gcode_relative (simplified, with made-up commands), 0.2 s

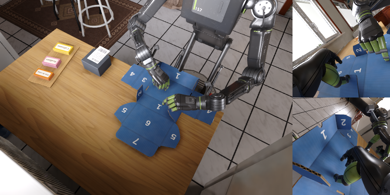R 419 -57 18, 10 1 -100, -4 100 1, 29, tips 15 17 124, 15 78 125, 6 43 74, -10 40 66, -21 40 59. L 527 54 73, 28 -54 -79, -38 70 -61, 27, tips 21 -19 124, 15 -78 126, 6 -44 75, -10 -40 66, -21 -39 60. Base. Camera 981 213 918, -44 -28 -85, -54 84 0

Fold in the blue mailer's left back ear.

T1 G91 G1 X0.0 Y0.0 Z0.0 A0.0 B0.0 C0.0 S31.5
T2 G91 G1 X5.0 Y-9.3 Z-11.0 A0.2 B0.5 C0.2 S28.6
T2 M100 (thumb) -2.4 2.6 1.1
